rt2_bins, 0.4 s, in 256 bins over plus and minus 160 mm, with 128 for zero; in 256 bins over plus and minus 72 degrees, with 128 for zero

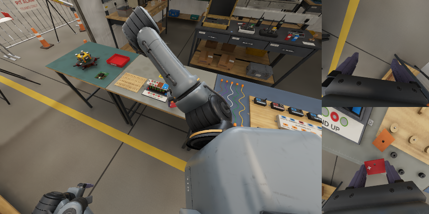R 113 -560 58, 0 0 -100, -95 -30 0, 53. L 533 30 20, 0 0 -100, 0 100 0, 94. Base. Head -85 55. Camera 166 -72 715, 5 -57 -82, -100 -8 0

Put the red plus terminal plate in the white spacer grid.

0 174 81 160 128 128 155 138 128 128 128 128 128 128 0 128 128 128 128 128
